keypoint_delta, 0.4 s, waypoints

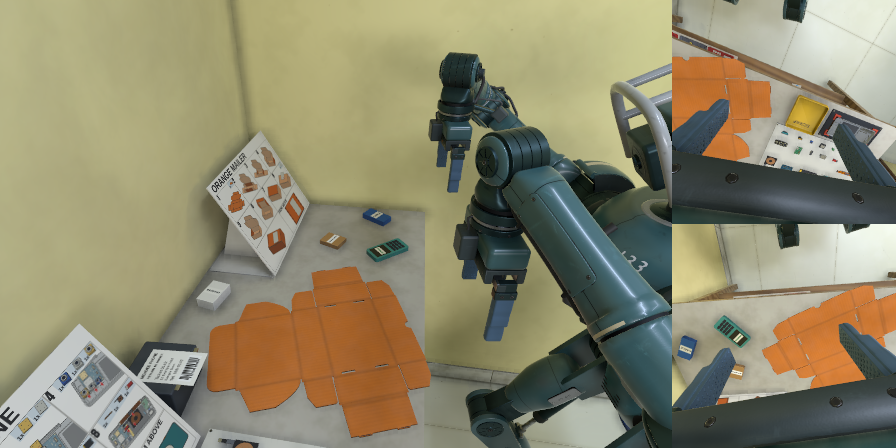R 226 393 819, 0 100 0, -2 0 -100, 110. L 190 401 439, 0 100 0, -2 0 -100, 110. Base. Camera 742, -1 53 85, 100 2 0

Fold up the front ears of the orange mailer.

R500500500 L500500500 B522445532
